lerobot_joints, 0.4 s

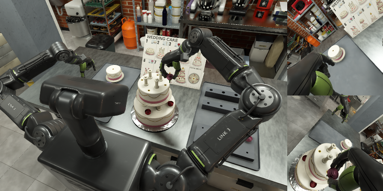R joints 123 36 -101 84 136 -71 -37, 472 -83 312, 1 -1 -100, 11 99 -1, 24, tips 15 27 124, 23 66 125, 6 66 125, -10 42 56, -22 42 51. L joints 143 78 -120 116 86 -75 38, 438 354 244, -1 0 -100, -100 0 1, 57, tips 15 2 124, 15 -96 126, 6 -44 74, -10 -40 66, -22 -39 59. Torso joints 443. Base. Camera -148 -251 826, 64 32 -70, 38 -92 -7
{"right_j1.pos": 122.8, "right_j2.pos": 35.9, "right_j3.pos": -100.8, "right_j4.pos": 84.2, "right_j5.pos": 136.2, "right_j6.pos": -71.1, "right_j7.pos": -36.7, "right_grip.pos": 25, "right_thumb_x.pos": 15.0, "right_thumb_y.pos": 27.5, "right_thumb_z.pos": 124.2, "right_index_x.pos": 23.4, "right_index_y.pos": 66.2, "right_index_z.pos": 125.3, "right_middle_x.pos": 6.1, "right_middle_y.pos": 65.8, "right_middle_z.pos": 124.9, "right_ring_x.pos": -10.1, "right_ring_y.pos": 42.5, "right_ring_z.pos": 55.9, "right_little_x.pos": -21.9, "right_little_y.pos": 41.6, "right_little_z.pos": 50.9, "left_j1.pos": 142.5, "left_j2.pos": 77.9, "left_j3.pos": -120.3, "left_j4.pos": 116.1, "left_j5.pos": 86.4, "left_j6.pos": -75.3, "left_j7.pos": 38.1, "left_grip.pos": 60, "left_thumb_x.pos": 14.8, "left_thumb_y.pos": 2.3, "left_thumb_z.pos": 124.3, "left_index_x.pos": 15.0, "left_index_y.pos": -96.0, "left_index_z.pos": 125.6, "left_middle_x.pos": 6.2, "left_middle_y.pos": -43.6, "left_middle_z.pos": 74.3, "left_ring_x.pos": -9.6, "left_ring_y.pos": -40.0, "left_ring_z.pos": 65.7, "left_little_x.pos": -21.5, "left_little_y.pos": -39.0, "left_little_z.pos": 59.3, "t1.pos": 442.7, "forward.pos": 0.0, "left.pos": 0.0, "turn_left.pos": 0.0}

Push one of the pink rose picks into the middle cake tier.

{"right_j1.pos": 123.0, "right_j2.pos": 19.6, "right_j3.pos": -97.5, "right_j4.pos": 69.3, "right_j5.pos": 138.9, "right_j6.pos": -73.8, "right_j7.pos": -36.7, "right_grip.pos": 9, "right_thumb_x.pos": 15.3, "right_thumb_y.pos": 38.6, "right_thumb_z.pos": 121.7, "right_index_x.pos": 22.6, "right_index_y.pos": 60.8, "right_index_z.pos": 124.0, "right_middle_x.pos": 6.0, "right_middle_y.pos": 60.2, "right_middle_z.pos": 123.0, "right_ring_x.pos": -10.3, "right_ring_y.pos": 42.7, "right_ring_z.pos": 55.8, "right_little_x.pos": -21.4, "right_little_y.pos": 41.2, "right_little_z.pos": 51.2, "left_j1.pos": 142.6, "left_j2.pos": 77.9, "left_j3.pos": -120.3, "left_j4.pos": 116.1, "left_j5.pos": 86.5, "left_j6.pos": -75.3, "left_j7.pos": 38.1, "left_grip.pos": 59, "left_thumb_x.pos": 15.6, "left_thumb_y.pos": 1.6, "left_thumb_z.pos": 124.3, "left_index_x.pos": 14.7, "left_index_y.pos": -96.4, "left_index_z.pos": 125.6, "left_middle_x.pos": 6.3, "left_middle_y.pos": -43.6, "left_middle_z.pos": 74.3, "left_ring_x.pos": -9.6, "left_ring_y.pos": -40.0, "left_ring_z.pos": 65.8, "left_little_x.pos": -21.3, "left_little_y.pos": -39.1, "left_little_z.pos": 59.2, "t1.pos": 442.6, "forward.pos": 0.0, "left.pos": -0.1, "turn_left.pos": 0.0}
